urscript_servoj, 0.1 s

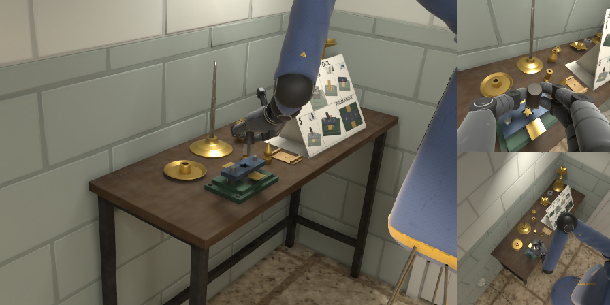R joints 128 -18 -134 125 -75 -13 -19, 673 6 168, 70 -38 -61, -46 -89 2, 20, tips 0 -22 176, 15 20 178, -15 21 178. Torso joints 680. Base. Camera -217 1115 741, 60 -69 -41, -74 -68 6
servoj([2.2363, -0.3187, -2.3373, 2.1773, -1.3138, -0.2324, -0.3307])
rq_move(221)
set_thumb([0.000, -0.022, 0.176])
set_index([0.015, 0.020, 0.178])
set_middle([-0.015, 0.021, 0.178])
set_torso([0.680])
set_base([0.000, 0.000, 0.0000])

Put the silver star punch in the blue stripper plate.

servoj([2.2094, -0.3379, -2.3509, 2.1697, -1.3018, -0.2813, -0.3403])
rq_move(246)
set_thumb([0.000, -0.005, 0.169])
set_index([0.015, 0.007, 0.173])
set_middle([-0.015, 0.006, 0.173])
set_base([0.000, 0.000, -0.0002])
